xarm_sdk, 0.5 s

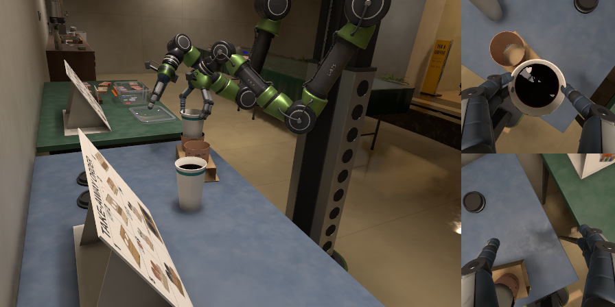R 549 -296 202, 38 -18 -91, -43 -91 0, 126, tips 0 -72 146, 12 72 146, -12 71 146. L 461 -123 197, 30 17 -94, 45 -89 -1, 75, tips 0 46 145, 12 -46 147, -12 -47 147. Base. Camera 922 889 520, -49 -78 -39, -86 51 6
right.set_servo_cartesian([549.5, -296.2, 202.4, -179.7, -25.0, -25.3])
right.set_gripper_position(850)
right.move_thumb(0.0, -72.5, 145.6)
right.move_index(11.5, 71.6, 146.4)
right.move_middle(-11.5, 71.1, 146.4)
left.set_servo_cartesian([461.1, -122.9, 196.9, -179.2, -19.9, 26.6])
left.set_gripper_position(507)
left.move_thumb(0.0, 45.8, 145.1)
left.move_index(11.5, -46.3, 146.7)
left.move_middle(-11.5, -46.7, 146.8)
base.move(0.0, 0.0, 0.0)

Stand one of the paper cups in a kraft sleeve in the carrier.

right.set_servo_cartesian([549.5, -296.3, 202.3, -179.8, -25.1, -25.3])
right.move_thumb(0.0, -73.0, 145.9)
right.move_index(11.5, 71.5, 146.5)
right.move_middle(-11.5, 71.2, 146.3)
left.set_servo_cartesian([460.4, -122.2, 143.2, -179.1, -19.9, 26.6])
left.set_gripper_position(409)
left.move_thumb(0.0, 30.3, 143.5)
left.move_index(11.5, -34.9, 145.9)
left.move_middle(-11.5, -32.2, 145.7)
base.move(0.1, 0.0, 0.0)
